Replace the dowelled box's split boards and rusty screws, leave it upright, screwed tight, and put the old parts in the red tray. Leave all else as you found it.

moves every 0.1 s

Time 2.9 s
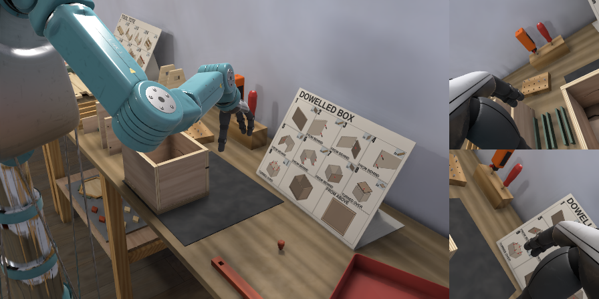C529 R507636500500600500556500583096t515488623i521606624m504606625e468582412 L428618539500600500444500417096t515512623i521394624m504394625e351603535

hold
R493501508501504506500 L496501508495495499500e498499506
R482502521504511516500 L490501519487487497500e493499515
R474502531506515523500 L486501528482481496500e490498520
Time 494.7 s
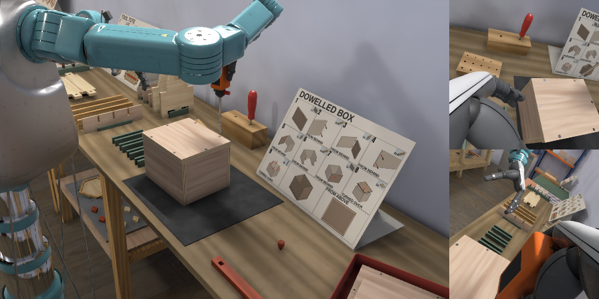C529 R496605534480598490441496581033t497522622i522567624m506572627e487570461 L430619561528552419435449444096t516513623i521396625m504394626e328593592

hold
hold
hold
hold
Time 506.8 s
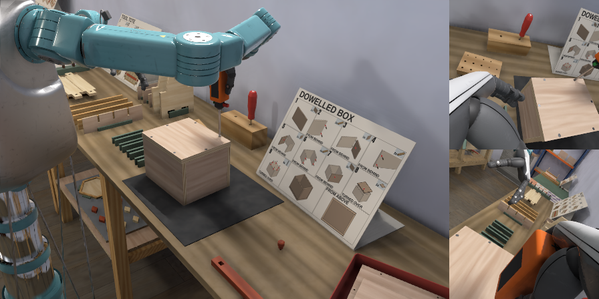C529 R496614534482598493441495581033t501521622i521568624m506572627e487571459 L429618561528552419435449444096t516513623i521396625m504394626e328593592

R501519498
R501519498
R501519499
R500520499
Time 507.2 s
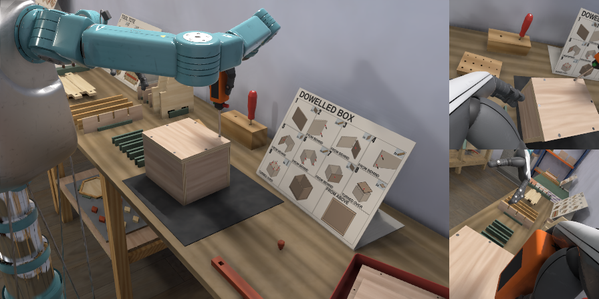C529 R496615534482598493441495581033t501521622i521568624m506572627e487571459 L429618561528552419435449444096t516513623i521396625m504394626e328593592

hold
hold
hold
R501519499
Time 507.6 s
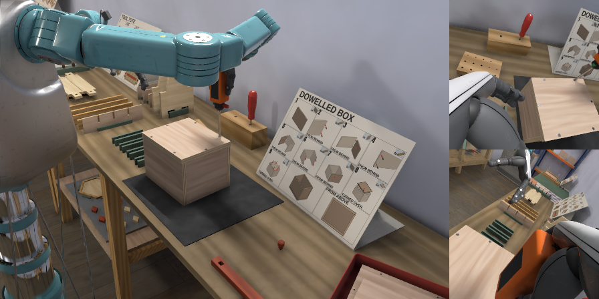C529 R496615534482598493441495581033t500521622i521568624m506572627e487571459 L429618561528552419435449444096t516513623i521396625m504394626e328593592

hold
R500519498
hold
hold
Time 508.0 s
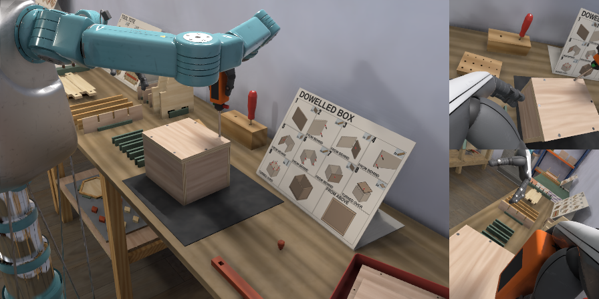C529 R496615534482598493441495581033t500521622i521568624m506572627e487572459 L429618561528552419435449444096t516513623i521396625m504394626e328593592

R501519499
hold
hold
R502519499
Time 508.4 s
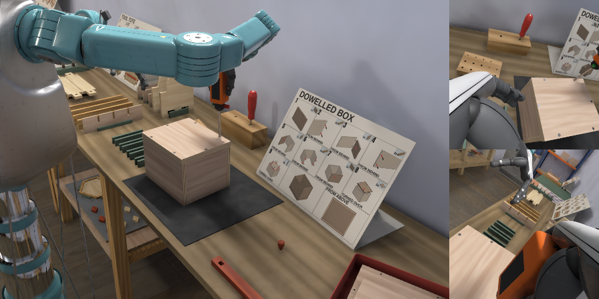C529 R496616534482598492440495580032t497522621i521567624m506572627e487572460 L429618561528552419435449444096t516513623i521396625m504394626e328593592

hold
hold
hold
hold
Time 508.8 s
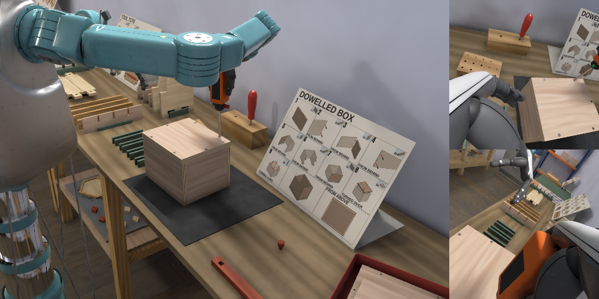C529 R496616534482598492440495580032t497522621i521567624m506572627e487572460 L429618561528552419435449444096t516513623i521396625m504394626e328593592

R500509500500501501500
R499500500500500500500
R500491501
R500485501
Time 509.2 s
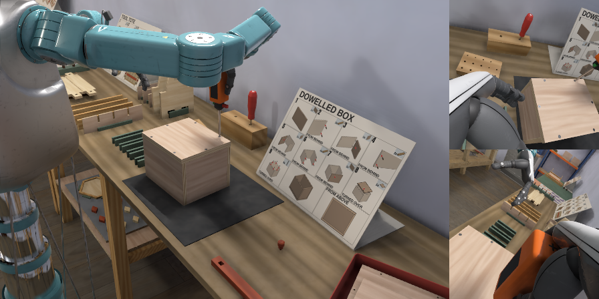C529 R496614534482598492439496579035t505520623i521569624m505571627e487572460 L430619561528552419435449444096t516513623i521396625m504394626e328593592

R498486500
Rt508537487i500483494m500482493
Rt506537487
Rt504537487
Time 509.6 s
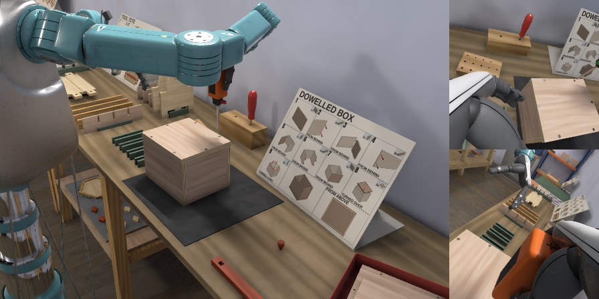C529 R495611534482598492440495580035t506520623i521569624m505571627e487571459 L430618561528552419435449444096t516513623i521396625m504394626e328593592

hold
hold
Rt507536488i499483495
hold
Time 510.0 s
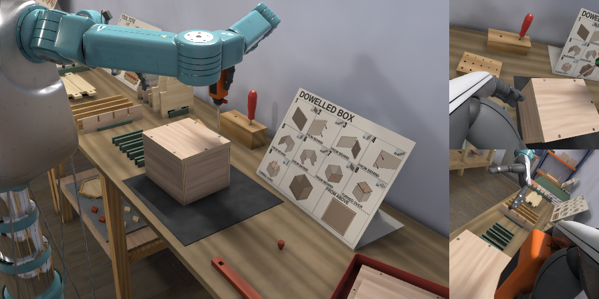C529 R495611534482598492440495580034t502521622i521569624m505572627e487571459 L430618561528552419435449444096t516513623i521396625m504394626e328593592

Rt507536488i499484495
hold
hold
Rt508535489
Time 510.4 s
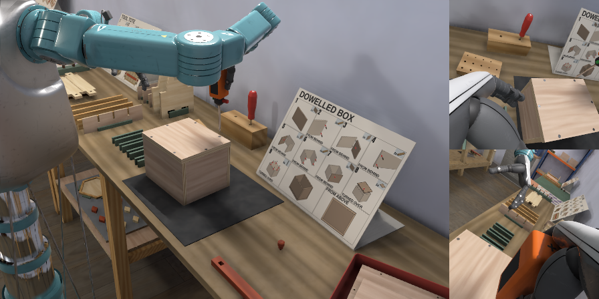C529 R495611534482598492440495580033t499522622i521568624m505572627e487571459 L430618561528552419435449444096t516513623i521396625m504394626e328593592

hold
hold
hold
hold
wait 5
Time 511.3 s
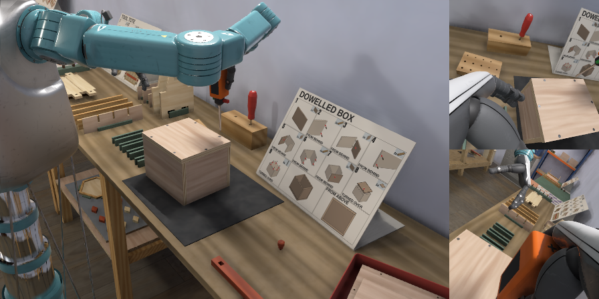C529 R495611534482598492440495580033t498522621i521568624m505572627e487571459 L430618561528552419435449444096t516513623i521396625m504394626e328593592

Rt509534490m500480493
hold
hold
hold
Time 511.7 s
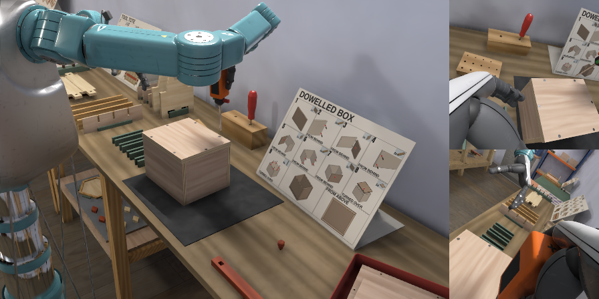C529 R495611534482598492440495580033t497522621i521568624m505572627e487571459 L430618561528552419435449444096t516513623i521396625m504394626e328593592

hold
hold
hold
hold
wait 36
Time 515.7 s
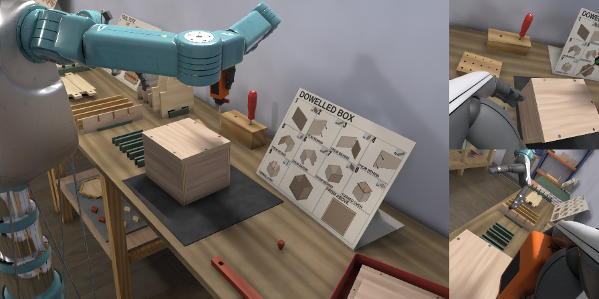C529 R495611534482598492440495580033t496522621i521568624m505572627e487571459 L430619561528552419435449444096t516513623i521396625m504394626e328593592

hold
hold
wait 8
R500499501e499506501
Re499510501
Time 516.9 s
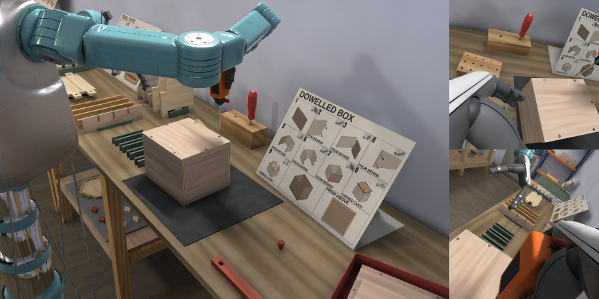C529 R495611534482598493440495580032t496522621i521568624m505572627e487572460 L430618561528552419435449444096t516513623i521396625m504394626e328593592

Re499513502
Re499512502
Re499512503
Re498516504
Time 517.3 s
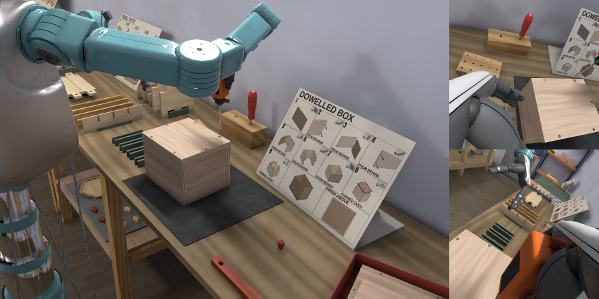C529 R495611534482598493440495580032t496522621i521567624m505572627e486577461 L430618561528552419435449444096t516513623i521396625m504394626e328593592

Re497521506
Re496524508
Re496523510
Re495524512
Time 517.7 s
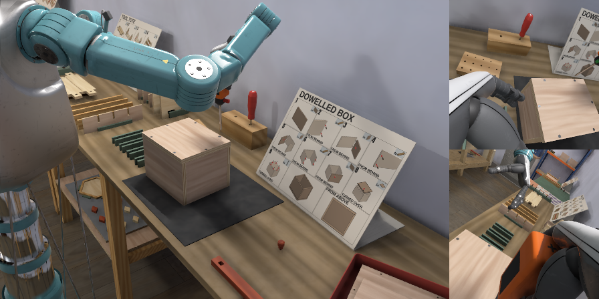C529 R495611534482598493440495580032t496522621i521567624m505572627e485586464 L430619561528552419435449444096t516513623i521396625m504394626e328593592

Re496518511
R500499500
hold
hold
hold
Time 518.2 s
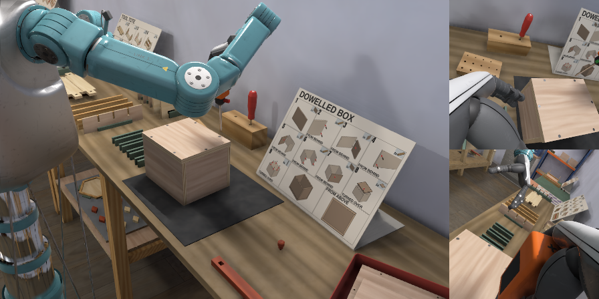C529 R495611534482598492440495580032t496522621i521567624m505572627e484591467 L430619561528552419435449444096t516513623i521396625m504394626e328593592

hold
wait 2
R505496501501508500500
R511494501501515500500
R514495501500519501500
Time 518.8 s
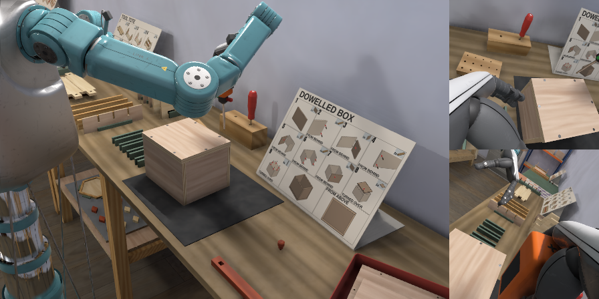C529 R498610535481598496452494587032t496522621i521567624m505572627e484590464 L430618561528552419435449444096t516513623i521396625m504394626e328593592

R514499502500519501500
R515501503500519501500
R514502502500519500500
R514502502500519500500
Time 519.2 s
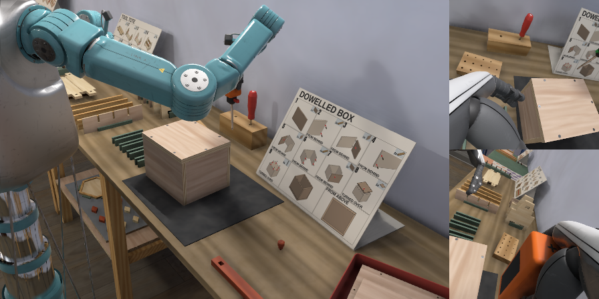C529 R504611536479598501478494597032t496522621i521567624m505572627e483590460 L430619561528552419435449444096t516513623i521396625m504394626e328593592

R514502502500518500500
R514501502500518501500
R513502502500519501500
R513502502501519500500
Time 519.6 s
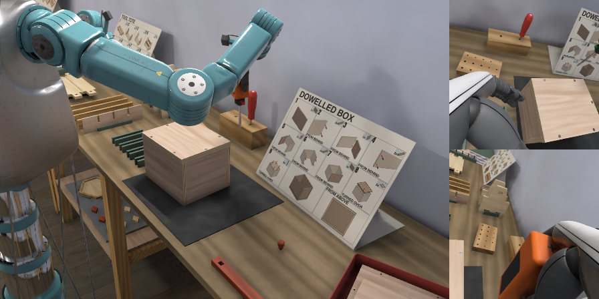C529 R510612537478597507505494600032t496522621i521567624m505572627e482591457 L430619561528552419435449444096t516513623i521396625m504394626e328593592

R513502502501519500500 L499500500
R513501502500519501500
R514501502500519501500
R514502503500518500500
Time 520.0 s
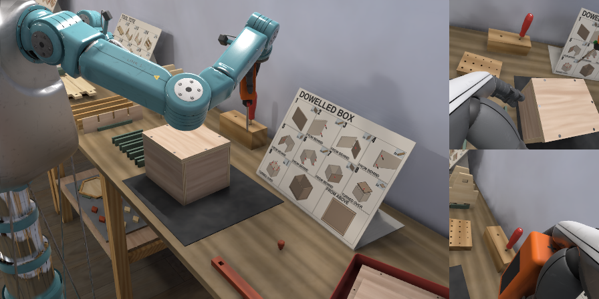C529 R516613538480597513532494594032t496522621i521567624m505572627e481593454 L430619561528552419435449444096t516513623i521396625m504394626e328593592

R513502502500518500500
R513502502500519500500
R513502502500519500500
R513502502500518501500
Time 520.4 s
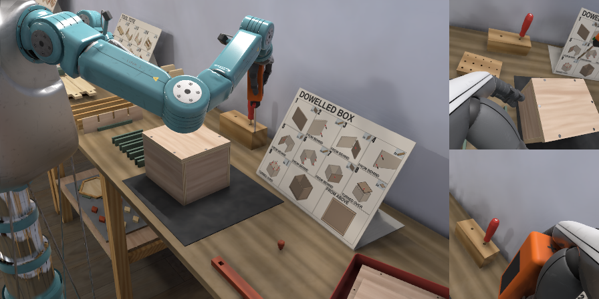C529 R522614539484597518557494582032t496522621i521567624m505572627e480593453 L430619561528552419435449444096t516513623i521396625m504394626e328593592

R513502502500518501500
R513501503500519500500
R513501503500519500500
R513501502500519501500
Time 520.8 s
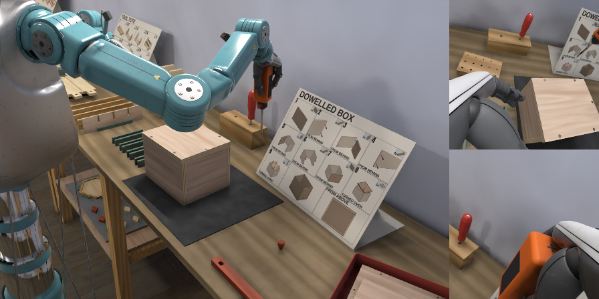C529 R528616540488597522577495564032t496522621i521567624m506572627e480593454 L430619561528552419435449444096t516513623i521396625m504394626e328593592

R513501502500519501500t512533491i499485495m500480493
R513502502500519500500 L500501500
R513502502500519500500
R513501502500519500500
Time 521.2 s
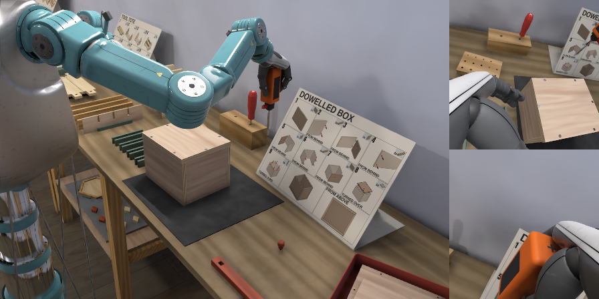C529 R534617541493597525591496540032t496522621i521567624m506572627e481592457 L430619561528552419435449444096t516513623i521396625m504394626e328593592

R513501503500518501500 L499500500
R513502503500518501500
R512502502500517500500
R507501501500511500500
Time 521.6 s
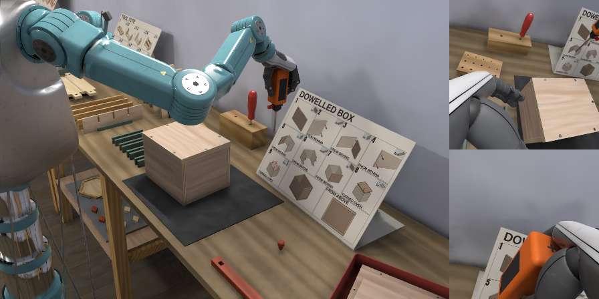C529 R539618542498597526599497517032t496522621i521567624m506572627e482593463 L430619561528552419435449444096t516513623i521396625m504394626e328593592

hold
R500499500500501500500
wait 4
L499499500
hold
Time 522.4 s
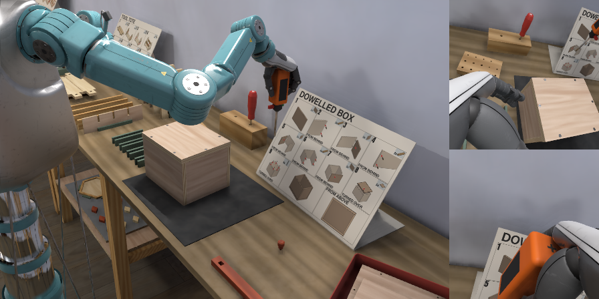C529 R539618542499597526599497515032t496522621i521567624m506572627e482594464 L430619561528552419435449444096t516513623i521396625m504394626e328593592

hold
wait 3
B500501501
Rt513533491 B504505509
B510513525
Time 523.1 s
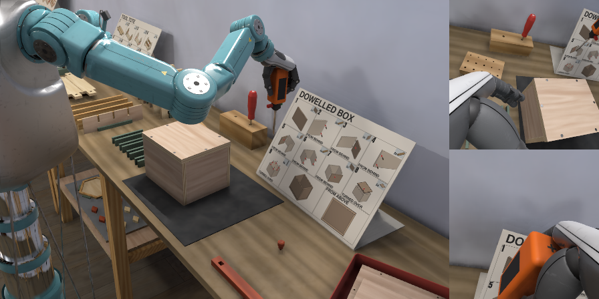C529 R538618547498596526599497517032t496522621i521567624m506572627e482594466 L428619563529553420436449443096t516513623i521396625m504394626e326593593

B517523542
B522530554
B524533560
B523532558
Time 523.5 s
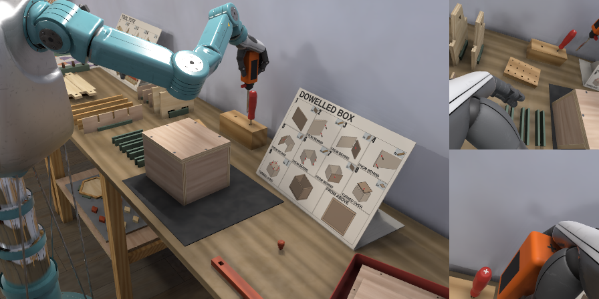C529 R517618591494597525594497533033t497522621i521567624m506572627e477594498 L406619590542552426446449433096t516513623i521396625m504394626e304593600

B520527549
B514518535
B506508517
hold
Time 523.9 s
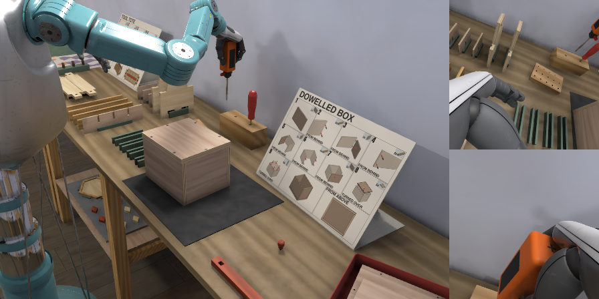C529 R503618613492597524591497541033t497522621i521567624m507572627e471594521 L393619602549552430452449429096t516513623i521396625m504394626e286593603

R503499496
hold
hold
hold
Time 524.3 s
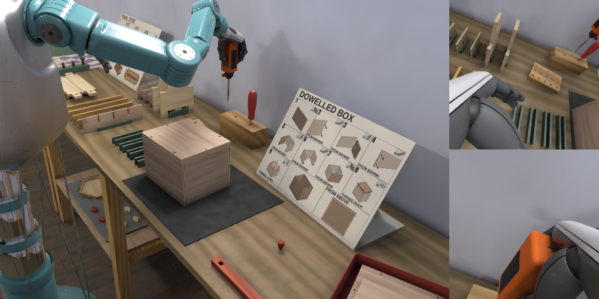C529 R505618611492597524591497541033t497522621i521567624m507572627e471594520 L394619600548552430452449429096t516513623i521396625m504394626e287593603

hold
hold
hold
hold
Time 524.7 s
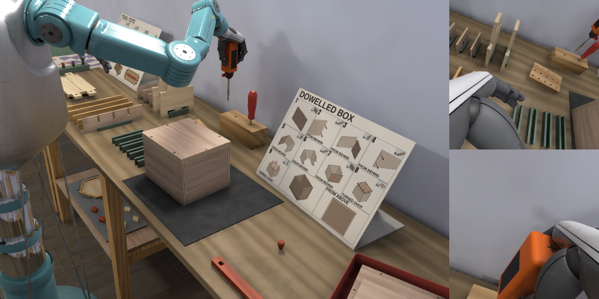C529 R505618611492597525591497541033t497522621i521567624m507572627e471594520 L394619600548552430452449429096t516513623i521396625m504394626e287593603

hold
R507510506
R515522513
R517528517499500500500
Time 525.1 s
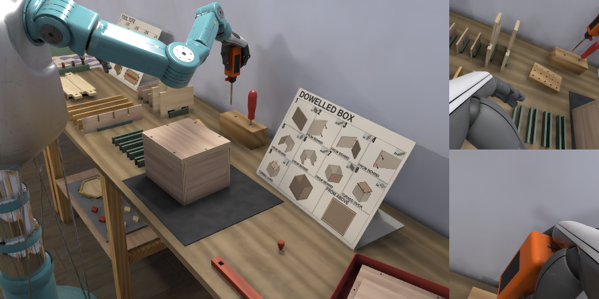C529 R508624615492597524591498541033t497522621i521567624m507572627e470596524 L394619600548552430452449429096t516513623i521396625m504394626e287593603

R516527515
R509519509
R503511502
R501505500
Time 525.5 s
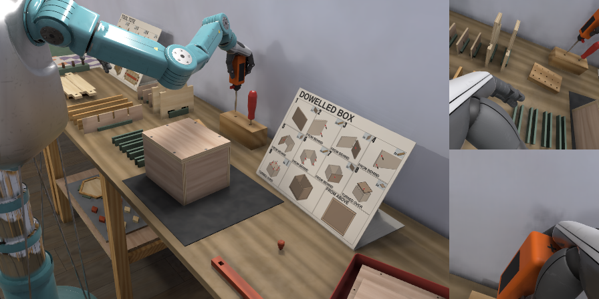C529 R512632618492597524591498541033t497522621i521567624m507572627e467599529 L394619600548552430452449429096t516513623i521396625m504394626e287593603

hold
R500500500
hold
hold
Rt511534490m499481493
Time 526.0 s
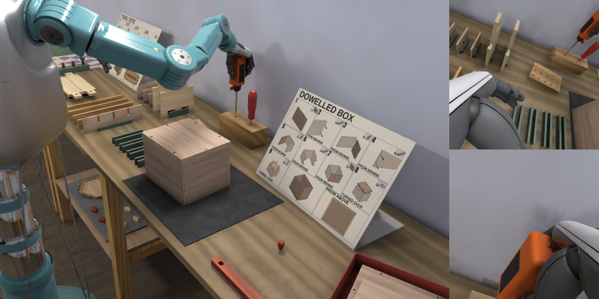C529 R512632618492597524591498541033t497522621i521567624m507572627e467599529 L394619600548552430452449429096t516513623i521396625m504394626e287593603

hold
hold
hold
hold
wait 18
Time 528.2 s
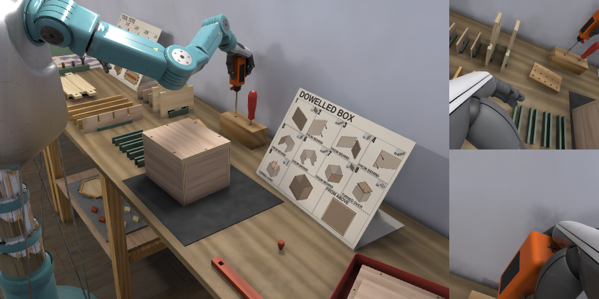C529 R512632618492597524591498541032t496522621i521567624m507572627e467599529 L394619600548552430452449429096t516513623i521396625m504394626e287593603

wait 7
R499503500
R498508500
R498514499500500499500
R499519499
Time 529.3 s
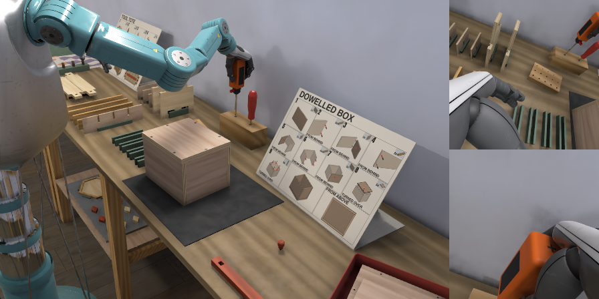C529 R512636618493597524591497541032t496522621i521567624m507572627e467600528 L394619600548552430452449429096t516513623i521396625m504394626e287593603

R500524500
R500527500
R500525500
R500521500
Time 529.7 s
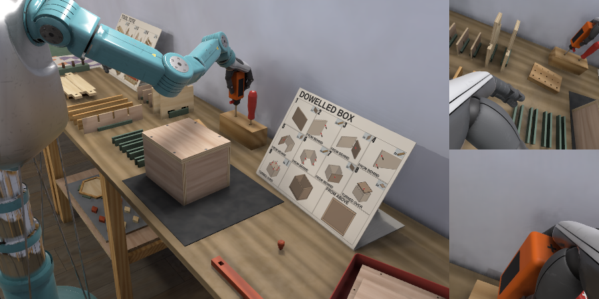C529 R511647618493597524591497541032t496522621i521567624m507572627e464604529 L394619600548552430452449429096t516513623i521396625m504394626e287593603

R500514500t513533491i500485495
R499509500
R500504499
hold
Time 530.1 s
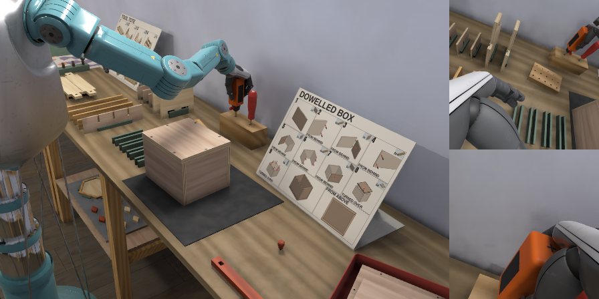C529 R512652618493597524591497541032t497522621i522567624m507572627e463606529 L394619600548552430452449429096t516513623i521396625m504394626e287593603

R500499500
hold
hold
hold
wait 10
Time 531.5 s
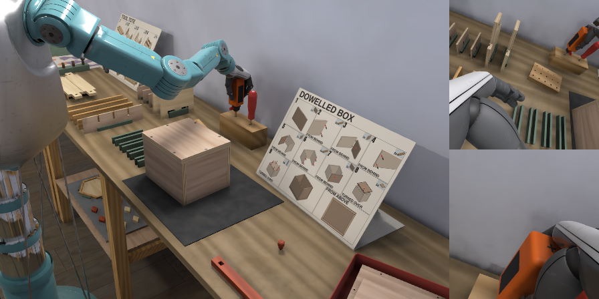C529 R512652618493597524591497541032t497522621i522567624m507572627e463606529 L394619600548552430452449429096t516513623i521396625m504394626e287593603

hold
Rt508523495i499490497m499487496 L485498510495493502500
Rt502505499i500498499m500497499 L470496520490486504500
R499500500t500499500i500501500m500501500 L462495524488483505500
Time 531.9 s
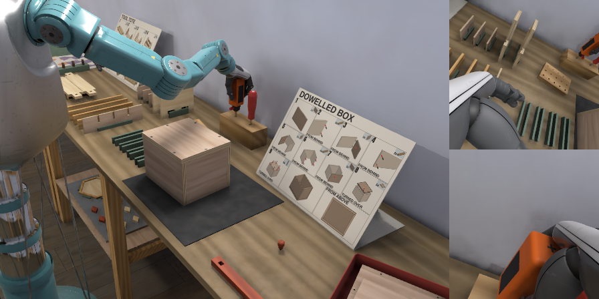C529 R512652618493597524591497541034t497521621i522568624m507573627e463606529 L386617606555548432463441428096t516513623i521396625m504394626e282593603

R499498500t500499500i500501500m500501500 L462495524487483505500
R500488500t500499500i500502500m500502500 L463495524487483505500
R500475500t500498500i500502500m500502500 L464494523488483506500
R500465500t505493501i500507501m500506499 L464494523488483506500
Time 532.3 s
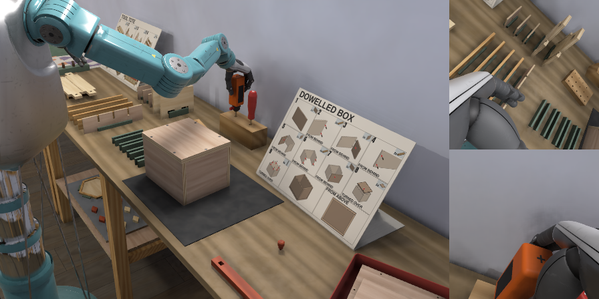C529 R511645618493597524591496541039t497519621i522571624m507576627e464605529 L371615616568541440487426434096t516513623i521396625m504394626e269591602

R499461499t512489502i500514501m499510498 L464494523488483505500e474490497
R500457499t514487502i499518501m498513498 L464495523487483505500
R497456502500500502500t512491502i499513500m498509499 L464495523487483505500
R479464511501501510500t507495501i499505500 L464494523488483505500
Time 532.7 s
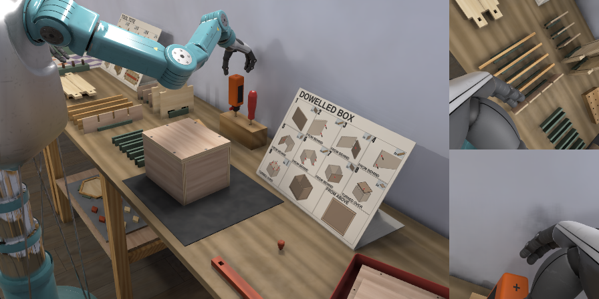C529 R510627619491597524592499540067t511506624i521588625m505588625e467599529 L356612626580536452507415448096t516513623i521396625m504394626e258588601

R458474520502503519500t504499501m499501500 L464494523488483505500
R446483526502504523500t503500500e491500529 L464494523488483506500
R444489527501504524500e489501530 L464494523487483506500
R443492525500503524500t501500500 L465494523488483505500
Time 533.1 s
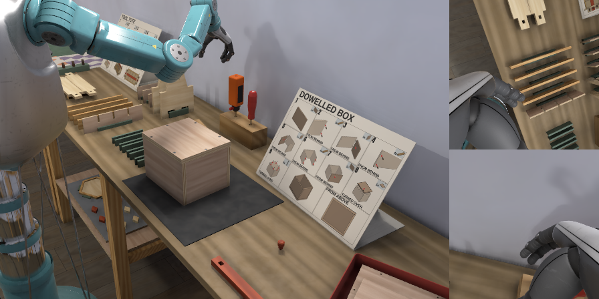C529 R487620629462588528589528536068t515505624i521588625m504588625e464598540 L341610637587535466525408469096t516513623i521396625m504394626e251584599

R442493523499503523500i500501500 L465494523488483505500
R441492521498503522500 L465494523488483505500
R440493520496502521500 L467494521488484505500
R439494518495501520500 L480496513493490503500
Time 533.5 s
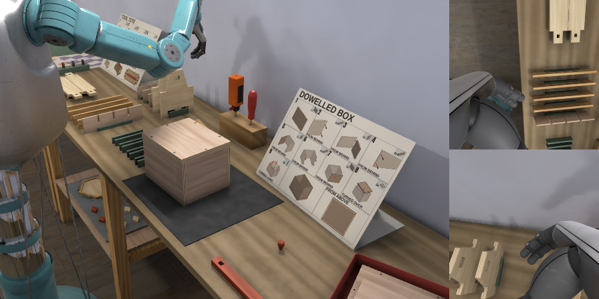C529 R461616638437573527577555531068t515505624i521588625m504588625e457600552 L328607646591537481536407492096t516513623i521396625m504394626e247580598

R439494516494501520500 L493499505
R438493513493500519500e479499524 L500500500500500501500
R437492510491499517500e487493518
R437492507490498516500e494488514
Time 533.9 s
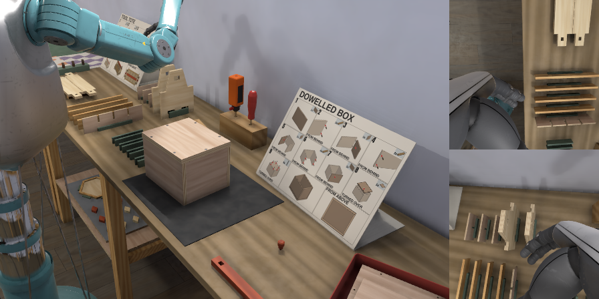C529 R433613643420557520560577523068t515505624i521589625m504588625e449600562 L327607647591538482537407493096t516513623i521396625m504394626e247579598

R437493504489498515500e496486513 L500500500
R437492500487497514500e494484514
R437492496486496512500e491485515
R437492493485496510500e487486517
